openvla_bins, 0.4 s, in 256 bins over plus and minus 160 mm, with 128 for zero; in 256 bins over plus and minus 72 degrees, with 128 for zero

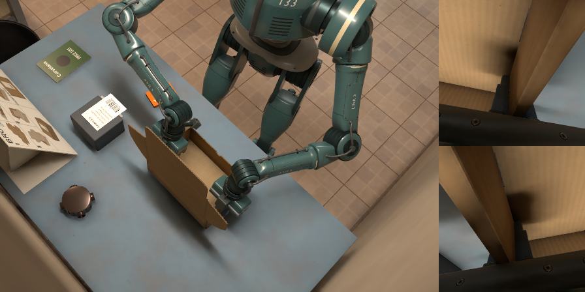R -177 35 1463, -31 59 74, 70 67 -25, 9. L 0 198 1395, -32 61 73, 70 67 -25, 10. Base. Camera 1359, 9 -44 -89

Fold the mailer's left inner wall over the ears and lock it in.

128 128 128 128 128 128 17 128 127 126 128 128 128 92 128 128 128
